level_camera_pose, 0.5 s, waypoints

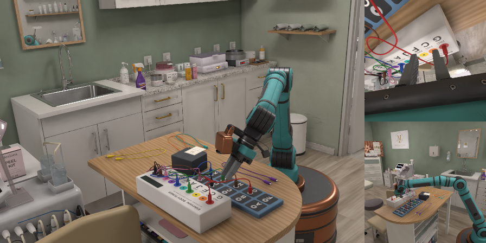R 124 600 1180, -56 80 -19, 31 -2 -95, 28. Base. Camera 740, -2 32 95, 100 6 0
R531650545444580481531498405028 B500500500

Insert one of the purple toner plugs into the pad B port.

R556657573487599504471500404028
